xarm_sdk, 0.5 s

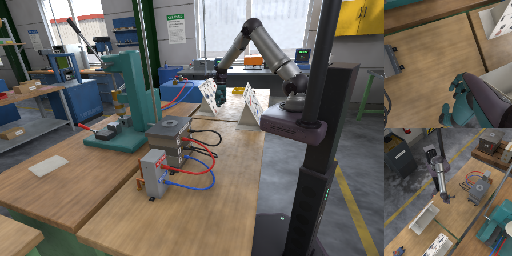R 521 -27 233, -60 44 -67, 59 -32 -74, 19, tips 17 23 106, 17 70 107, 6 43 74, -10 40 66, -21 39 59. Base. Camera -277 968 664, 67 -61 -42, -69 -72 -6
arm.set_servo_cartesian([521.1, -26.5, 233.4, -132.2, -4.1, 57.3])
arm.set_gripper_position(167)
arm.move_thumb(17.2, 23.1, 105.9)
arm.move_index(17.0, 70.4, 107.5)
arm.move_middle(6.1, 43.4, 74.3)
arm.move_ring(-9.8, 40.5, 66.2)
arm.move_little(-21.4, 39.0, 59.3)
base.move(0.0, 0.0, 0.0)

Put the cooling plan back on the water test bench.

arm.set_servo_cartesian([552.0, -177.8, 262.7, -139.5, -3.0, 84.8])
arm.move_thumb(17.2, 22.6, 105.9)
arm.move_middle(6.1, 43.4, 74.4)
arm.move_ring(-9.8, 40.5, 66.4)
arm.move_little(-21.2, 39.0, 59.4)
base.move(0.1, 0.0, 0.0)
